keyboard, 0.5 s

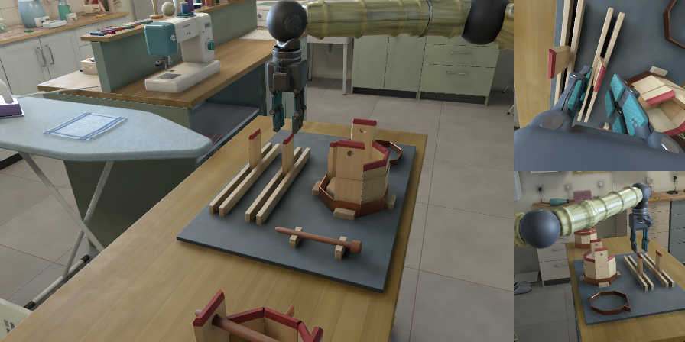R 57 371 914, 0 100 -1, 92 0 -40, 34. Camera 532, -2 48 88, 100 5 0

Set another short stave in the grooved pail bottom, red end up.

> d1 f31 w4
